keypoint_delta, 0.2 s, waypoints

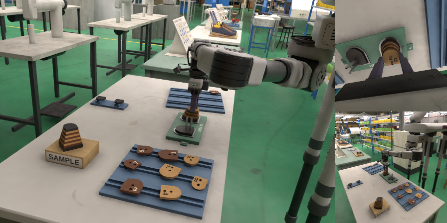R 137 425 1071, 1 100 0, 24 0 97, 42. Base. Camera 494, 3 39 92, 100 -8 0

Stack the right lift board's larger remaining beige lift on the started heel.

R500501500498500490502500510 B500500500
